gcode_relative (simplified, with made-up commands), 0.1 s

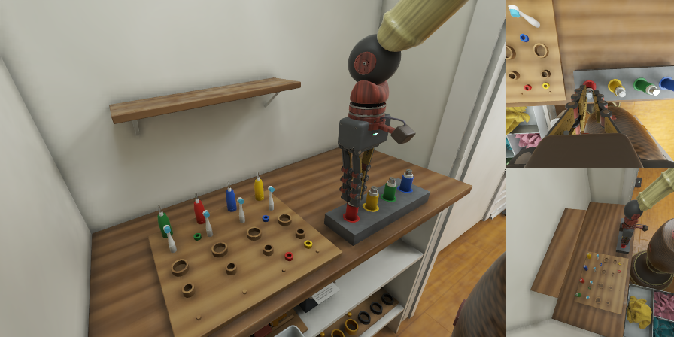R 437 53 105, -1 0 -100, -19 -98 1, 14. Base. Camera 220 510 432, 70 -54 -47, -64 -76 -7

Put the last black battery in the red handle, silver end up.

G91 G1 X0.0 Y0.0 Z0.0 A0.0 B0.0 C0.0 S31.4
